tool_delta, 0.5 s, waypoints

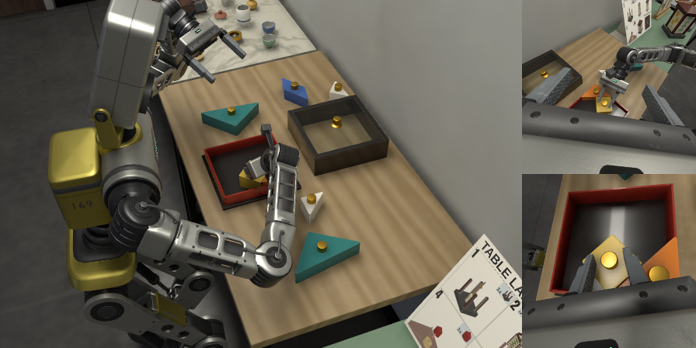R -65 1117 1169, -38 70 60, 84 0 54, 42. L -124 828 1237, 70 48 -52, -61 5 -79, 110. Base. Camera 1192, -3 70 71, 100 4 0

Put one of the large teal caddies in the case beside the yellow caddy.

R523487427495500505500 L500502508501499500497 B500500500
